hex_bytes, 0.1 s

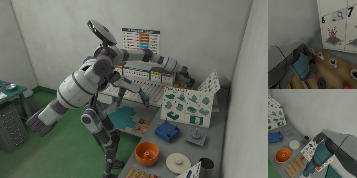R -28 553 789, 1 100 0, 99 -1 -11, 119, tips 21 -14 152, 30 130 154, 6 130 155. L 619 1112 1929, 0 100 0, -83 0 -55, 10, tips 24 -36 133, 26 -78 135, 9 -54 88. Base. Camera 1127, -2 51 86, 100 3 0

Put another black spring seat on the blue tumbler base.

8008008008008008000008008008008008008008008008007FC7FC78F800800800FFF8008008008078127F98008007F4800800800
